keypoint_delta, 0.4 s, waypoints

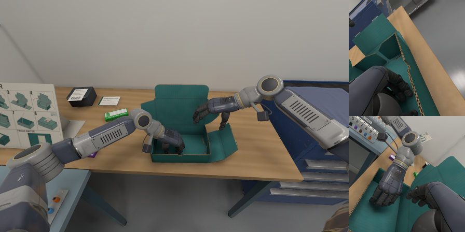R 136 424 386, -23 97 4, -96 -24 14, 93, tips 15 -7 124, 21 100 125, 4 101 125, -13 101 122, -28 99 105. L -6 569 347, 0 100 0, -100 0 -5, 23, tips 15 -28 124, 21 -66 126, 4 -66 125, -12 -66 122, -28 -69 109. Base. Camera 587, 0 70 71, 100 0 0

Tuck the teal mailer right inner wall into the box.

R597510479422491515506485518t500521500i500480500m500481500r500480500l501483504 L500515499488498501498501501t499502501i499495501r500500500l500500500 B500500500
